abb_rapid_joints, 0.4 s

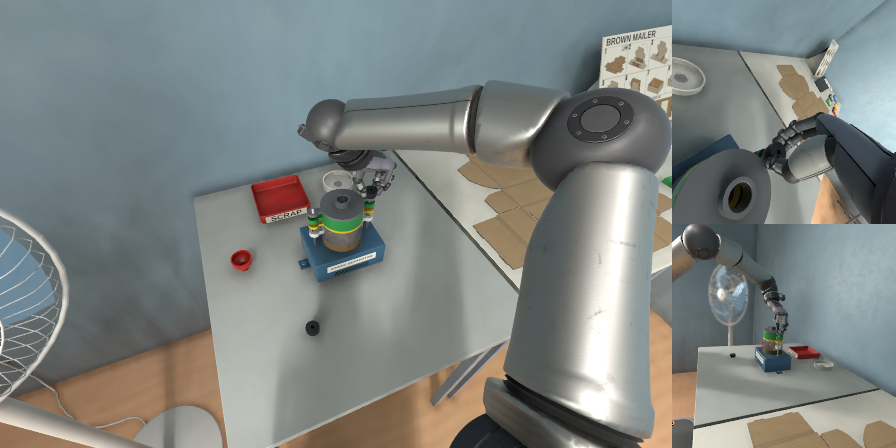R joints 135 38 38 94 -89 -88 120, 525 -270 171, 0 0 -100, 19 -98 0, 17, tips 13 24 104, 21 54 105, 4 53 105, -8 36 47. Torso joints 630. Base. Head -22 48. Camera 123 -32 582, 62 -26 -74, -38 -92 0
MoveAbsJ [134.6,37.8,38.4,94.5,-89.1,-88.1,120.2], vmax, fine, tool0;
g_MoveTo 16.5;
Set_thumb [13.3,24.3,103.7];
Set_index [20.8,53.7,105.1];
Set_middle [4.2,53.0,105.0];
Set_ring [-8.2,35.7,47.1];
Set_torso [630.1];
Set_base [0.0,0.0,0.0];
Set_head [-22.4,47.7];

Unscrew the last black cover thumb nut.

MoveAbsJ [135.0,38.1,38.4,95.0,-89.3,-87.9,120.1], vmax, fine, tool0;
g_MoveTo 0.0;
Set_thumb [15.6,71.8,71.3];
Set_index [16.1,28.2,92.2];
Set_middle [3.3,27.2,89.1];
Set_ring [-8.1,35.8,47.0];
Set_base [0.1,0.0,0.0];
Set_head [-22.2,47.7];
